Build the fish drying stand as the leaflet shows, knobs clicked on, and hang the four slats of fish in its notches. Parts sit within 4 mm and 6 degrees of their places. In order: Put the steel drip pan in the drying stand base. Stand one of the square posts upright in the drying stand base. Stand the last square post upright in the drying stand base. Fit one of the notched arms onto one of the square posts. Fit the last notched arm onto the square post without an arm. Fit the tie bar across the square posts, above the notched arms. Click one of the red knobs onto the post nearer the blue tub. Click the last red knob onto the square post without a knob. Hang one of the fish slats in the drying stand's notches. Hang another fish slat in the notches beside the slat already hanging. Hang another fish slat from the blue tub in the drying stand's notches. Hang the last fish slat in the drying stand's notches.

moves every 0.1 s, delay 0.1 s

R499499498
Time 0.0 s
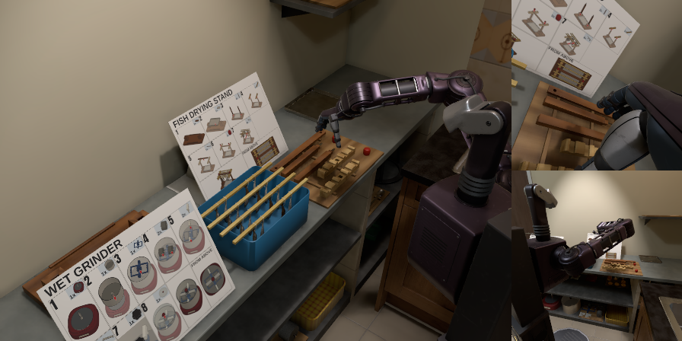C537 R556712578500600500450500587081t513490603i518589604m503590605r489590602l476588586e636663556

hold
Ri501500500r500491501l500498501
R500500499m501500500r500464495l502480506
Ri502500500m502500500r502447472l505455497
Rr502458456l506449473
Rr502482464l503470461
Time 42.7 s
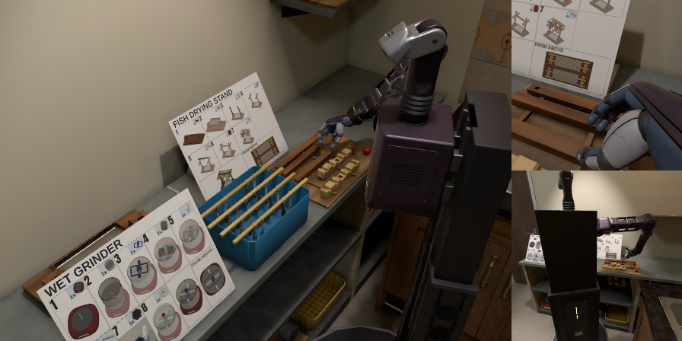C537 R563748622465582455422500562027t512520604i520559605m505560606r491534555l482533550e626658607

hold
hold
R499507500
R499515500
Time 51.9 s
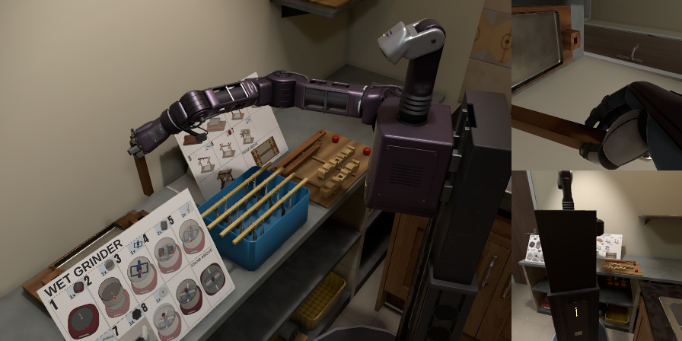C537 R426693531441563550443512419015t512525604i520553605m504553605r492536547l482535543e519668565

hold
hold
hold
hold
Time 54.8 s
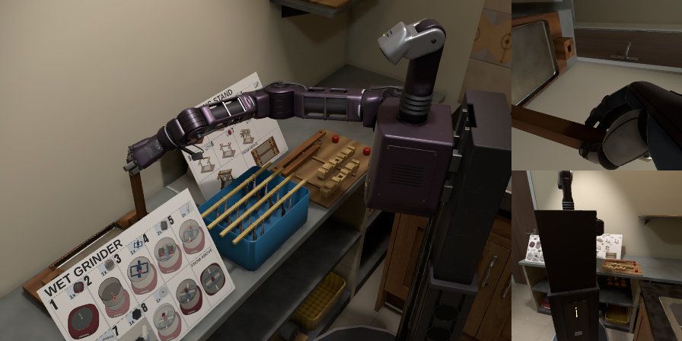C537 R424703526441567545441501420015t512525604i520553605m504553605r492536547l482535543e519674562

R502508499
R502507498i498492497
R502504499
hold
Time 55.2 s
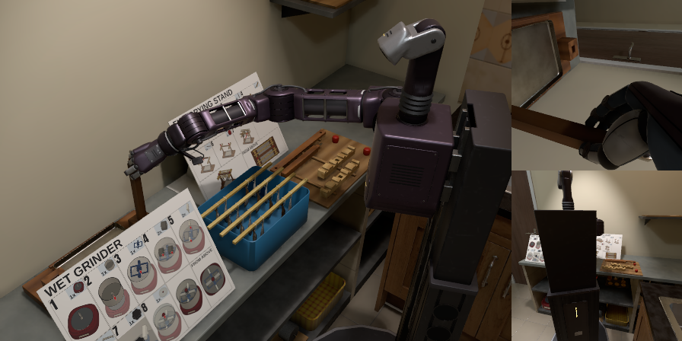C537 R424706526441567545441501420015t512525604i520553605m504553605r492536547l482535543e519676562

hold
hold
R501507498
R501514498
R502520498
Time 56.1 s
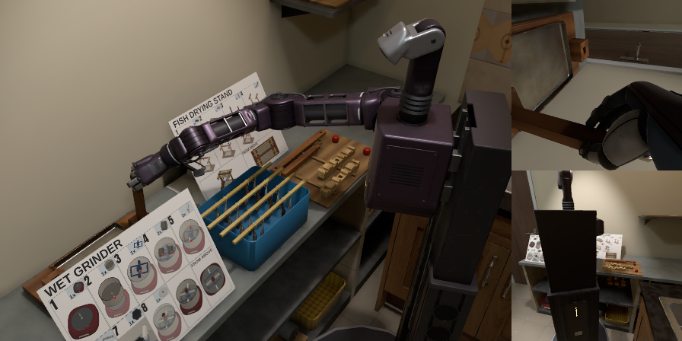C537 R424717526441567545441501420015t512525604i519553605m504553605r492536547l482535543e520682561

Rt500499500i500501500m500501500
Rt500497500i500503500m500503500
Rt500496500i500505500m500505500
Rt501494500i500507500m500507500r500500503l500499503
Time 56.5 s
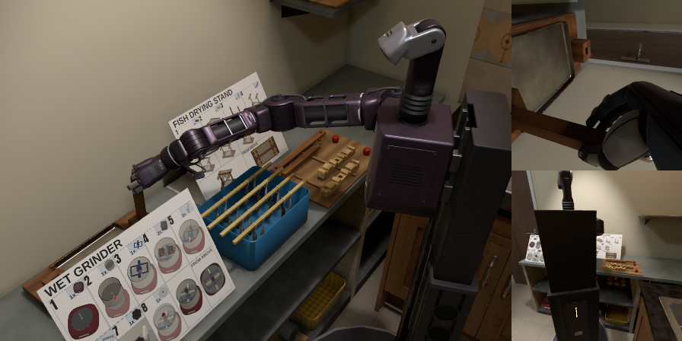C537 R424717526441567545441501420020t512522604i520555605m504555605r492536547l482535543e520683561

Rt501496500i500504501m501505500r500499503
Rr500498506l501499505
R502497498l500500503
R508490494r500500503l500500502
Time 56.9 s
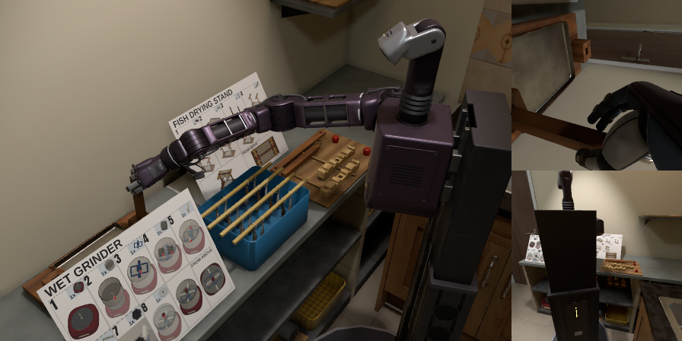C537 R424717526441567545441501420030t513518604i520560606m505561605r492534552l482534547e520683561

R516483489499499500500t500501500i500499500r500500503l500499502
R523484489494497497500t500506499i500497499m500498499r500500501
R526488493489495495500t500503500i500498500m500498500r500500501e510505522
R524496499485493493500t500506499i500497500m500497500e513514522
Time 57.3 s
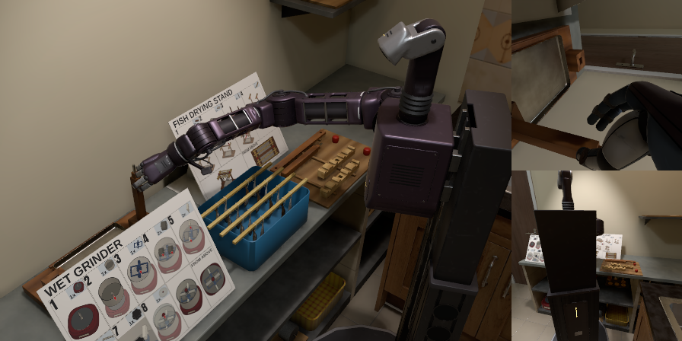C537 R432712522442572537444497417025t513521604i520558605m505559605r492534555l482533550e522682567

R520501504483492492500t500499500i501500500m500499500e514517520
R518504507482493493500
R518503508482494494500i500501500m500500501
R519503509481496496500
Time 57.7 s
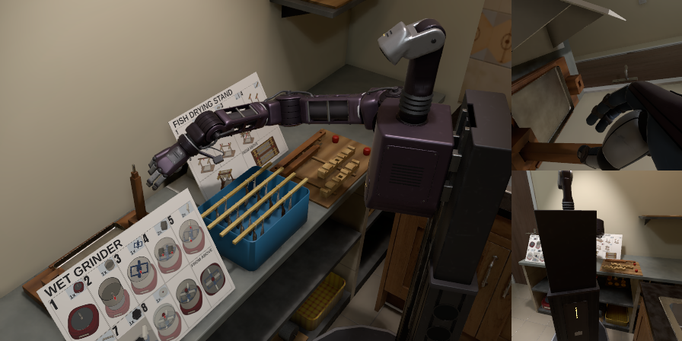C537 R439713524446583516450484415024t513521604i520558605m505558605r492534555l482533550e526687573

R519502510480497497500
R518502512480499498500
R517501513480500500500
R517501513480500500500
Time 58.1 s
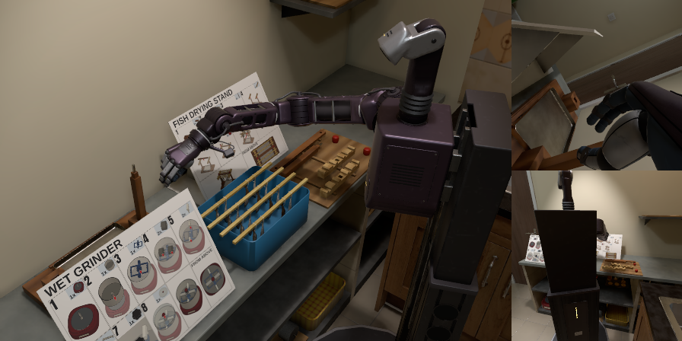C537 R447714528449585487452459422025t513521604i520558605m505558606r492534555l482533550e537695584

R517502513480501500500
R518502515480502501500
R518502517481503501500e528515515
R519503519481504501500e530515514
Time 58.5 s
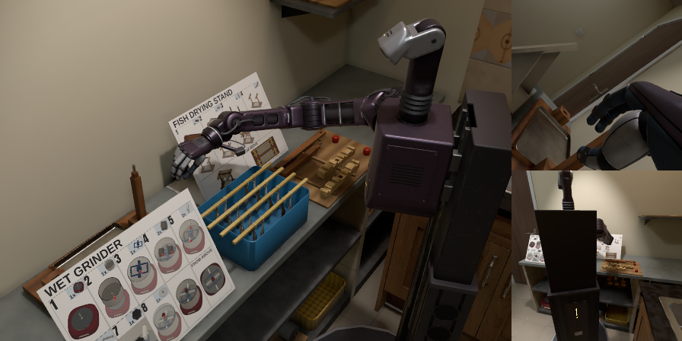C537 R454714534448578466451439438025t513521604i520558605m505558606r492534555l482533550e548702590

R519504521481506501500
R519504523482508501500
R519504525482510501500
R519505526483512501500
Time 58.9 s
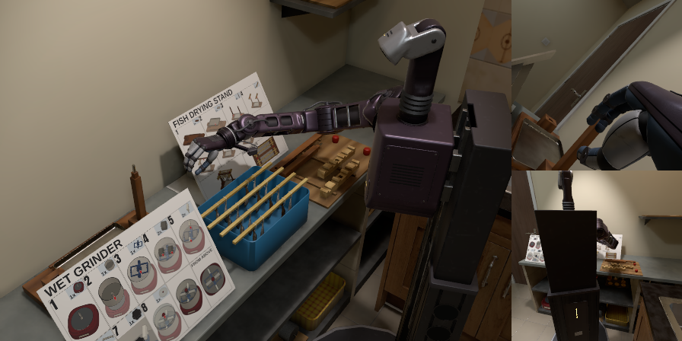C537 R461715542443568454447427457025t513521604i520558605m505558606r492534555l482533550e558707593

R519506528484513501500
R519506529486514500500
R519506529487515500500
R519507530488515500500
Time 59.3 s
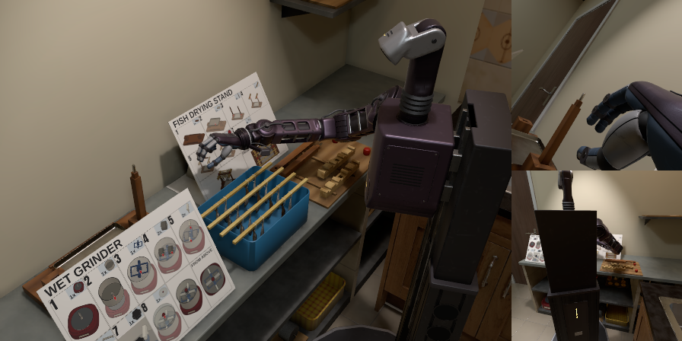C537 R469718556432556452442420488025t513521604i520558605m505558606r492534555l482533550e576716595

R521508532488516499500
R523509533489517497500
R525510533490517496500
R526511534491517495500
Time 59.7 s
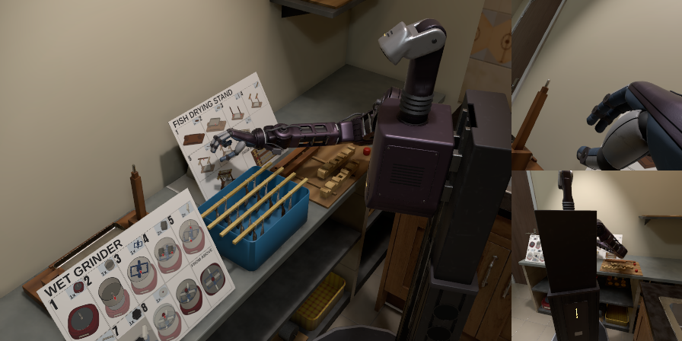C537 R477721568425552459439421512025t513521604i520558605m505558606r492534555l482533550e587718595

R527512534492517494500
R528512535492517493500e531480513
R529513534493517492500e528476513
R530514534494517491500e526474513
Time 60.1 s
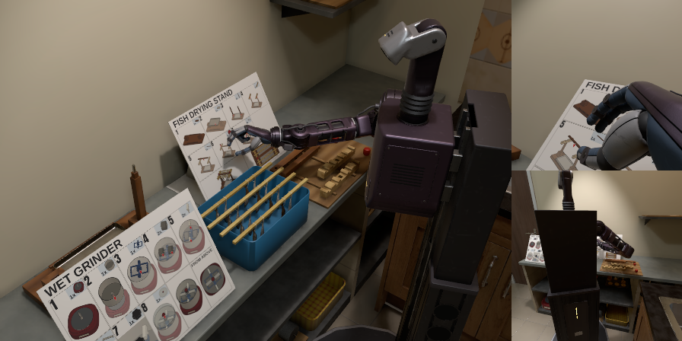C537 R489726585421555473439431538025t513521604i520558605m505558606r492534555l482533550e603710600

R532515535494517490500e525471513
R535515535494516489500e523466514
R537514535494515488500e521461514
R540515534493514487500e518455514
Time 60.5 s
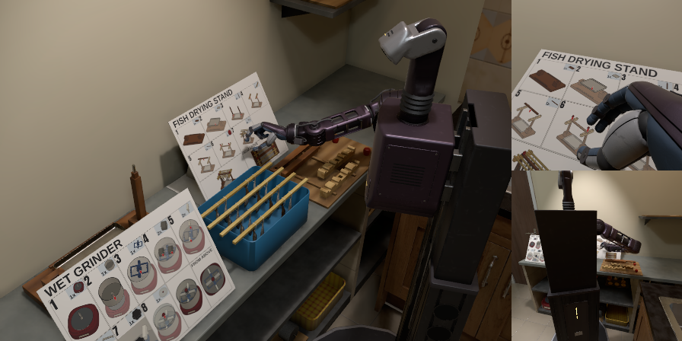C537 R502732598424564484440442555025t513521604i520558605m505558606r492534555l482533550e610701604

R542515534493512486500e516453512
R542514531493510485500e520462505
R541514529493509485500e525479496
R539512526493507486500e527486492
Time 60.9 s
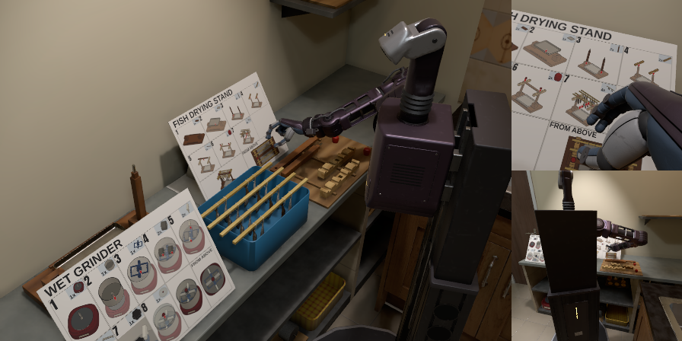C537 R519738612436576488440461570025t513521604i520558605m505558606r492534555l482533550e618684608

R537510524493504487500e527493489
R534508521493501489500e527500486
R529506517494499491500e524506485
R524503513494498494500e518507487
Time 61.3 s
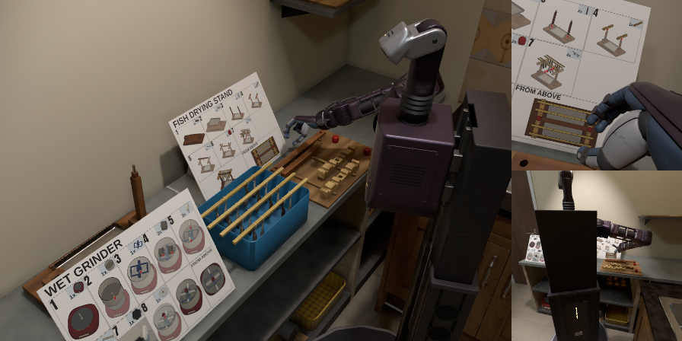C537 R534743622449584483438478576025t513521604i520558605m505558606r492534555l482533550e629681604

R521503510495497495500e514506489
R521503511495497495500e512506490
R521504510494495495500e508504493
R521504509493493496500e506502495
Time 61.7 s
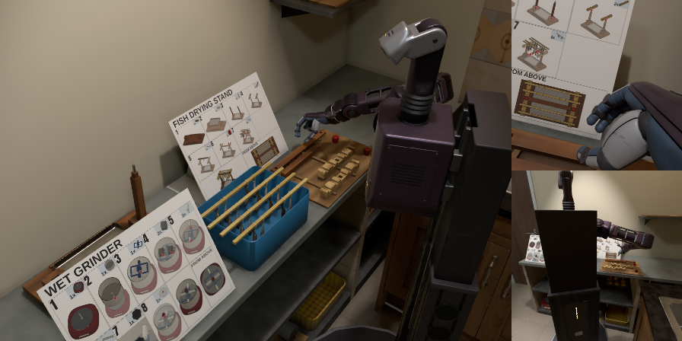C537 R545744627457586473434490574025t513521604i520558605m505558606r492534555l482533550e636684598

R521504509493491497500e504509494
R519504508493490498500e503519491
R515503505493490500500e499527490
R510502503495491501500e497525491
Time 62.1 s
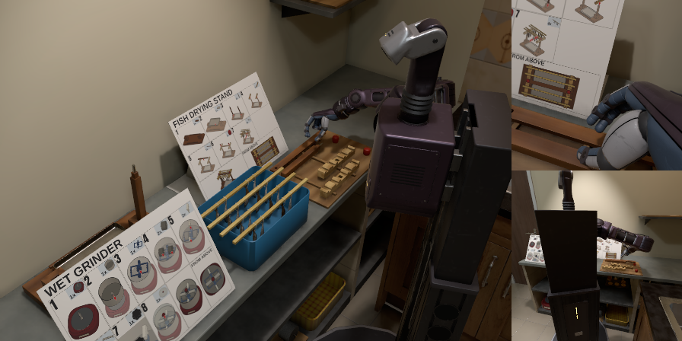C537 R553746630464584460425499566025t513521604i520558605m505558606r492534555l482533550e638690595

R505501500497495501500
hold
hold
hold
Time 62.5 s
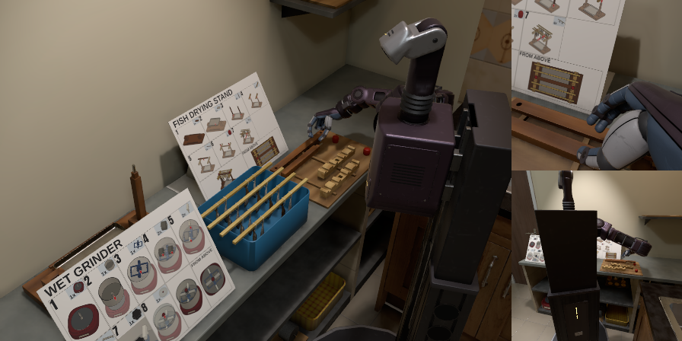C537 R554746630465582456422500562025t513521604i520558605m505558606r492534555l482533550e637694594

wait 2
R498500500
hold
R498500499
hold
R499500499
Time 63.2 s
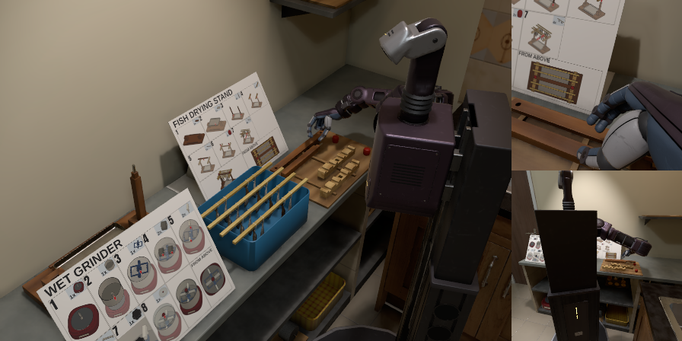C537 R554746631465582456422500562025t513521604i520558605m505558606r492534555l482533550e637694594

hold
R499502499
R498507499e496512497
R497513499500499500500e493519495
R497517499
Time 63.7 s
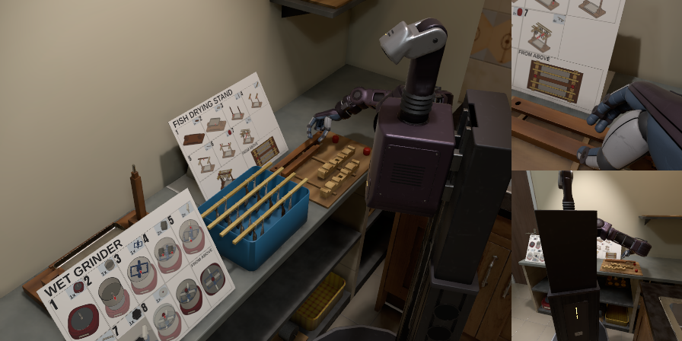C537 R554748631465583456422500562025t513521604i520558605m505558606r492534555l482533550e636696593

R497518499
R498517499500500501500
R499516499
R499515499
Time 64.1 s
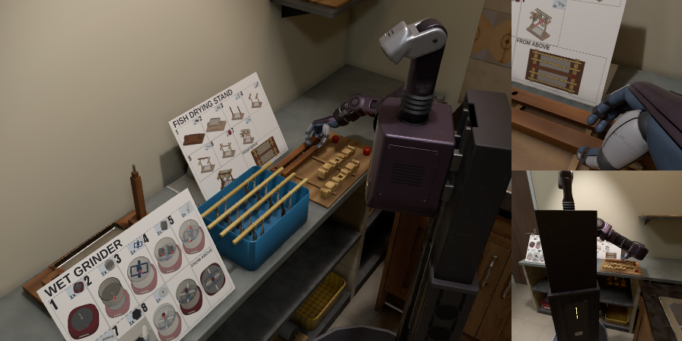C537 R553756630464582455421499561025t513521604i520558605m505558606r492534555l482533550e633703592

R499513499
R499508499500500499500
hold
hold
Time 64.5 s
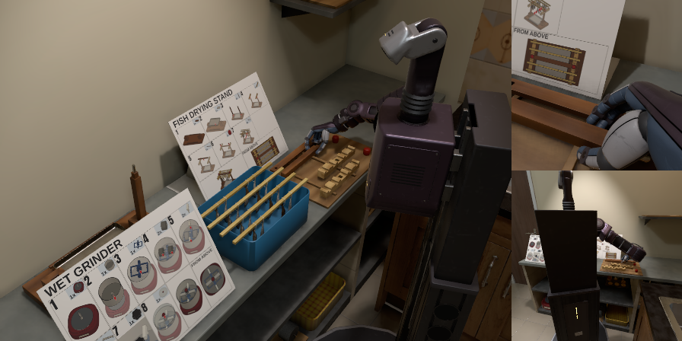C537 R553760630465582455421500561025t513521604i520558605m505558606r492534555l482533550e631705591

Rt500504500i500495500m500494499
hold
Ri500495500m500494500
Rt500498500i500495500m500501500
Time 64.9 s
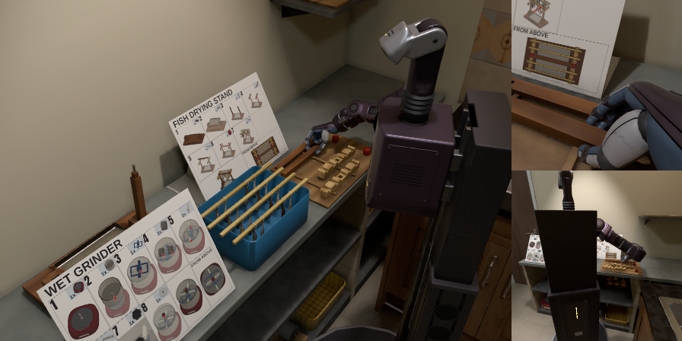C537 R553760630465582455421500561019t513523604i520555605m505554605r492534555l482533550e631705591

Ri500495500m500501500
Rt500506499i500498499m500497499
Rt501515497i499497498m500493498r500500498l501501498
Rt502521494i498494497m499491496
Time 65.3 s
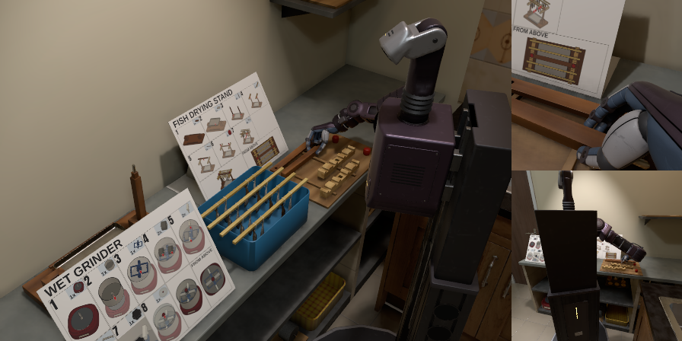C537 R553760630465582455421500561017t513522604i520552605m505552605r492534555l482533550e631705591

R500497499t502517494i498492497r500500498
R500490499t501517494i499491497m499491496r500500498l500500498
R499481499t501516495r500500498
R499472499m500491497r500500498l500500498
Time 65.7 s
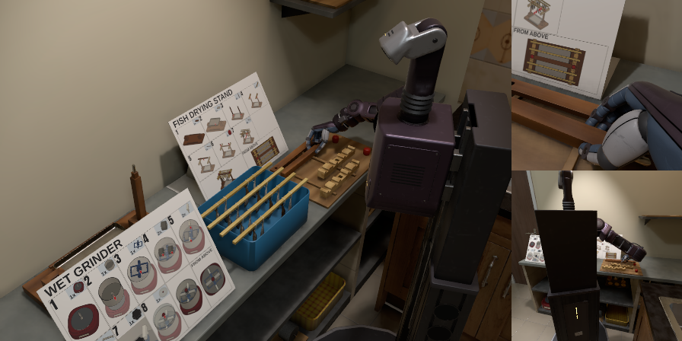C537 R553759630465582455421500561015t513525604i519552605m505552605r492534553l482534547e632704591

R499469499
R499472499r500500498l500501498e507484504
R499480499e505488503
R499489499t501517495r500500498l500501498
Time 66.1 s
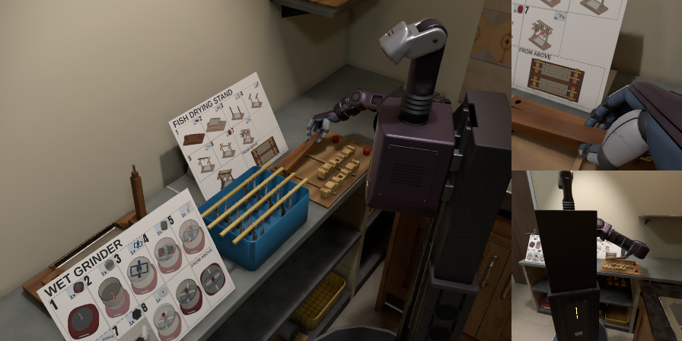C537 R553748630465582455421500562015t513524604i520552605m505551605r492534550l482534545e635698593

hold
hold
R502490500501501498500r500501499e503497499
R506478501503502495500e507494497
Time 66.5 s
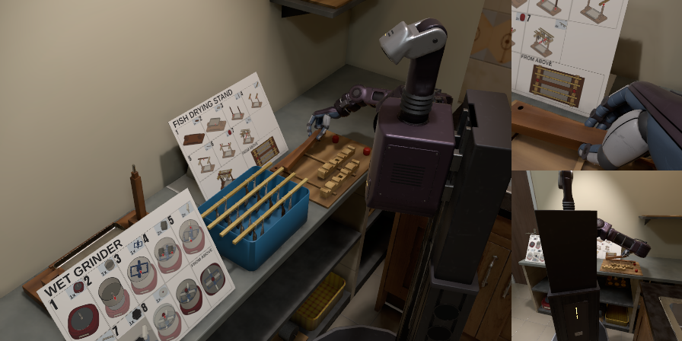C537 R553745630465582455421500561015t512524604i520552605m505551605r492534549l482535543e636696593

R510464502506503492500e510494495
R513456503508504489500e508498495
R515451504508506487500t502518494r499501499e506495498
R515450505508506487500
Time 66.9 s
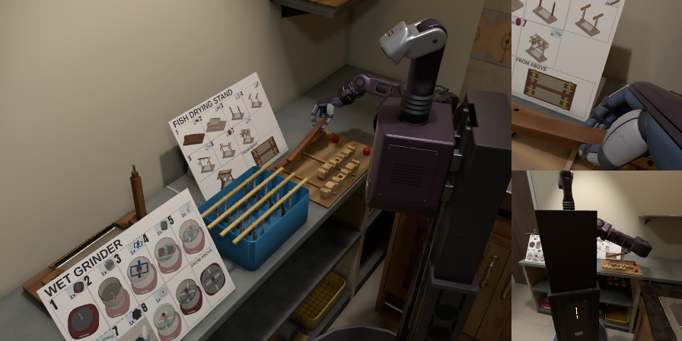C537 R558730632474590464425504566015t512524604i520552605m505551605r492535548l482535543e640694591

R514450504508505487500
R513453503508505488500
R511461503507504490500
R507472502505502493500
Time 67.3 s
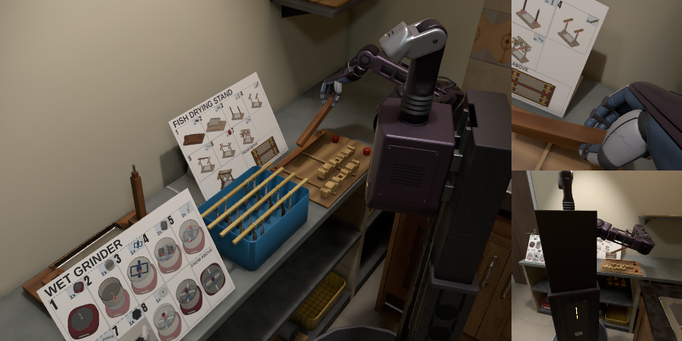C537 R565711634487596477431508572015t513524604i520552605m505551605r491536547l482535543e641686594

R503485500502501496500
hold
R499499499
hold
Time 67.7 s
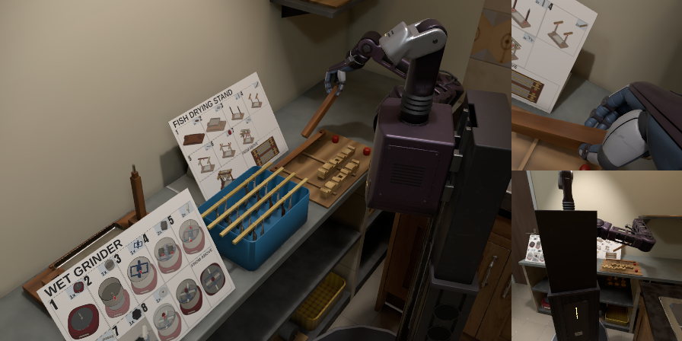C537 R566706635491598480433509574015t513524604i520552605m505551605r491536547l482535543e640685595

hold
R499498499
R499494499e500492500
R499488499e501486500
R499481499e500481500
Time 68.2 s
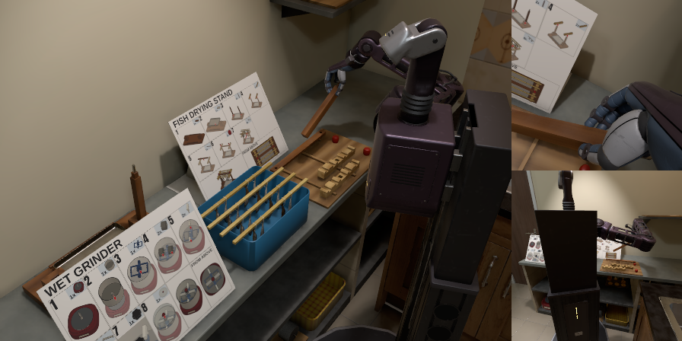C537 R566705635491598480433509574015t513524604i520552605m505551605r491536547l482535543e640684595

R499476499e499479501
R499471499e498476502
R499476499e499478501
R499477499e500478500
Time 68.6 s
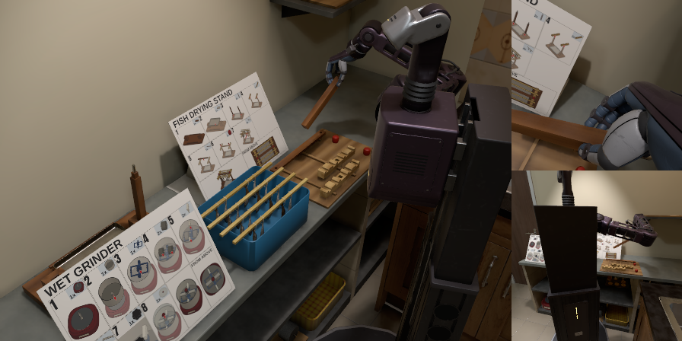C537 R566694635491598480433509574015t513524604i520552605m505551605r491536547l482535543e640673595

R499478499e500478500
R499478499e500478500
R499478499e500479500
R499478499e500479500
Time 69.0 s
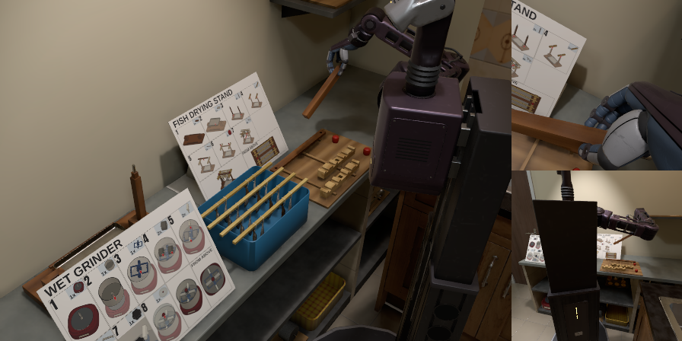C537 R566686635491598480433509574015t513524604i520552605m505551605r491536547l482535543e640664595

R499478499e500479500
R499479499e500479500
R499479499e500479500
R499479499e500479500
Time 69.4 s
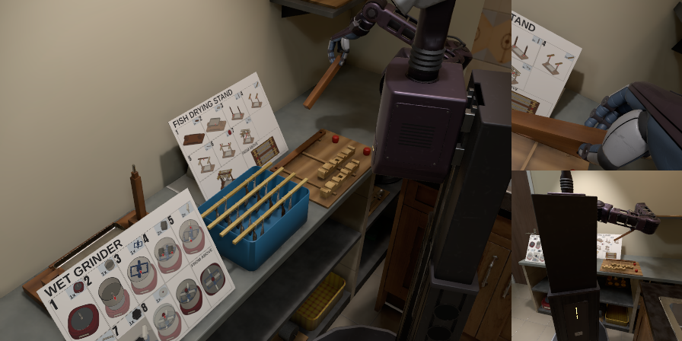C537 R566677635491598480433509574015t513524604i520552605m505551605r491536547l482535543e640655595

R499479499e500479500
R499478498e500479500
R499479498e500479500
R499480499e500480500
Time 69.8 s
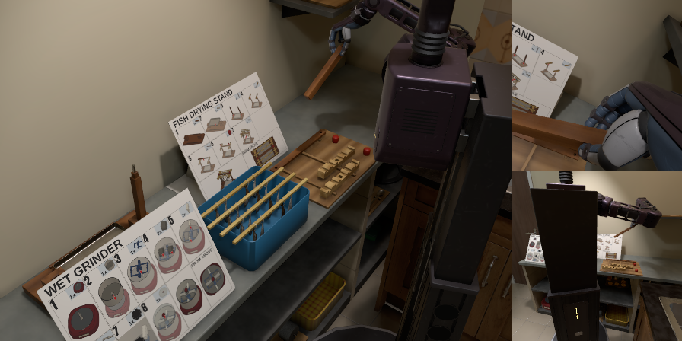C537 R566668635491598480433509574015t513524604i520552605m505551605r491536547l482535543e640647595

R499484499e500481499
R499489499e501485499
hold
hold
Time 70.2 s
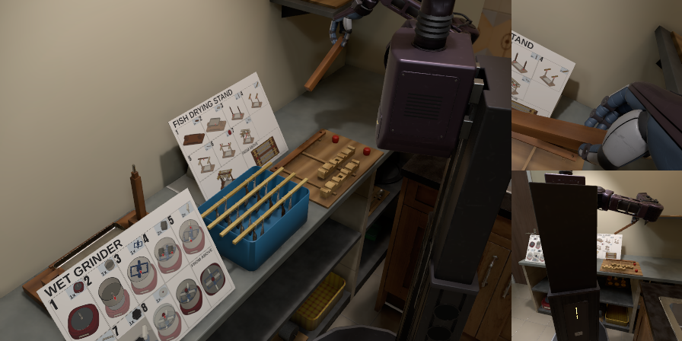C537 R566663635491598480433509574015t513524604i520552605m505551605r491536547l482535543e641641595

hold
hold
hold
B501503501
